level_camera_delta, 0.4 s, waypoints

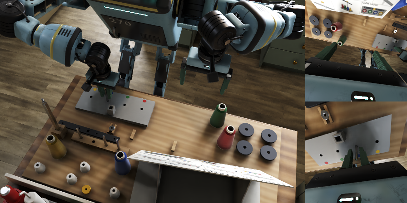R -180 892 672, 0 100 -1, -95 0 31, 21. L 149 662 535, -2 100 0, -96 -2 28, 110. Base. Camera 966, 0 81 58, 100 0 0

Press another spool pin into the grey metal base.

R480480470501499500500 L500500500 B500500500
